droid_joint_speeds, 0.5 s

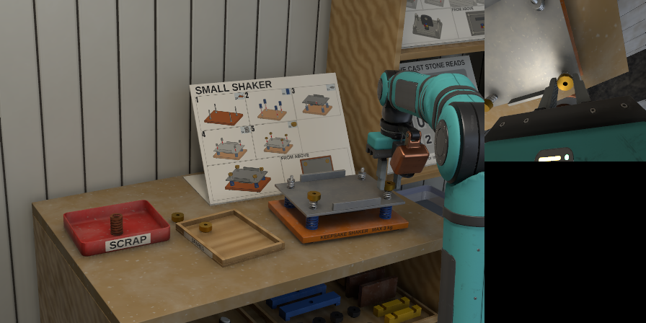R joints 45 7 95 1 78 165, 546 -462 106, 0 0 -100, -50 -87 0, 29. Camera -315 905 762, 65 -67 -36, -71 -71 3

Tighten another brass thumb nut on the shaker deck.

[0.00, 0.00, 0.00, 0.00, 0.00, -0.99, 0.60]
